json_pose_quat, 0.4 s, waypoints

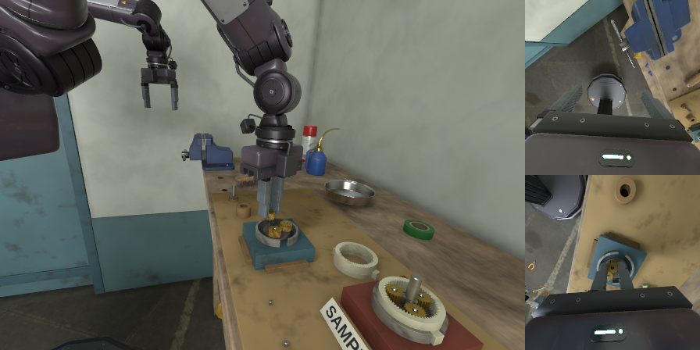R 194 -559 91, 0 0 -100, 87 -49 0, 19. L 511 -34 240, 0 0 -100, 0 -100 0, 110. Base. Camera -196 -670 291, 90 30 -31, 33 -94 6
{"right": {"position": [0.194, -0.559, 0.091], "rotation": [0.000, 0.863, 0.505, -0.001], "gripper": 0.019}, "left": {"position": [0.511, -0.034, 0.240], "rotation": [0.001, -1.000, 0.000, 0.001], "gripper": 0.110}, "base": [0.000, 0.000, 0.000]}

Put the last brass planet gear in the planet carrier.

{"right": {"position": [0.194, -0.561, 0.087], "rotation": [0.000, 0.864, 0.504, -0.002], "gripper": 0.000}, "left": {"rotation": [0.000, -1.000, 0.000, 0.000]}}
